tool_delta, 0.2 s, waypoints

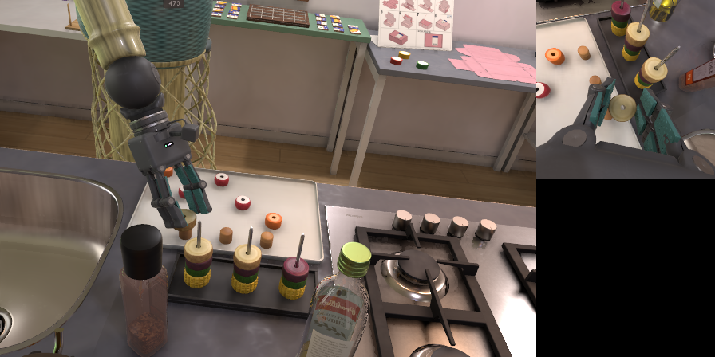R -85 502 613, 43 82 -36, -64 0 -77, 45. Base. Camera 592, 6 56 82, 99 -11 0

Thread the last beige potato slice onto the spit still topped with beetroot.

R554482500502500498499 B500500500
